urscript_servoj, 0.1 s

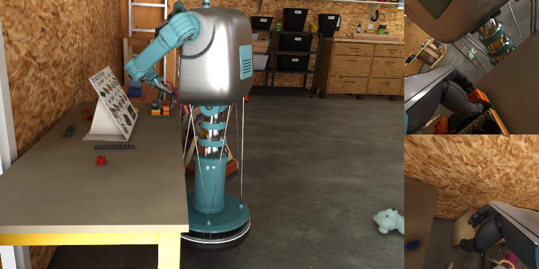R joints 63 55 -25 117 56 -104 40, 500 -329 1099, 0 0 -100, 100 -9 0, 40, tips 15 19 124, 21 74 125, 4 74 125. L joints 57 2 -81 75 86 -81 -84, 311 -66 772, 0 1 -100, 87 49 0, 34, tips 15 -22 124, 21 -70 125, 4 -71 125. Torso joints 301. Base. Camera -623 1560 1223, 38 -87 -31, -91 -41 5
servoj([1.0978, 0.9516, -0.4316, 2.0368, 0.9788, -1.8191, 0.6963]) # right
rq_move(148) # right
set_thumb([0.015, 0.019, 0.124]) # right
set_index([0.021, 0.074, 0.125]) # right
set_middle([0.004, 0.074, 0.125]) # right
servoj([0.9984, 0.0384, -1.4160, 1.3086, 1.5054, -1.4105, -1.4641]) # left
rq_move(165) # left
set_thumb([0.015, -0.022, 0.124]) # left
set_index([0.021, -0.070, 0.125]) # left
set_middle([0.004, -0.071, 0.125]) # left
set_torso([0.301])
set_base([0.000, 0.000, 0.0000])

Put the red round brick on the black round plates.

servoj([1.0969, 0.9516, -0.4317, 2.0367, 0.9785, -1.8186, 0.6963]) # right
set_thumb([0.015, 0.018, 0.124]) # right
servoj([1.0091, 0.0437, -1.4081, 1.3384, 1.5109, -1.4229, -1.4389]) # left
rq_move(148) # left
set_thumb([0.015, -0.018, 0.124]) # left
set_index([0.021, -0.073, 0.125]) # left
set_middle([0.004, -0.074, 0.125]) # left
set_base([0.000, 0.000, -0.0002])
